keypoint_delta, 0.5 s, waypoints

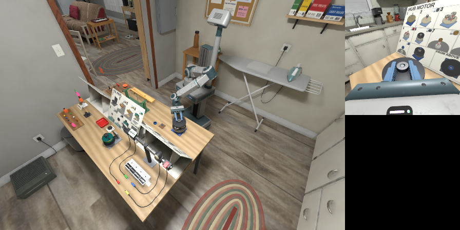R 46 866 781, 13 24 -96, -99 2 -13, 31. Base. Camera 1811, -1 72 69, 100 1 0

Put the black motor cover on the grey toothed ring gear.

R500512501491501498510501501 B500500500
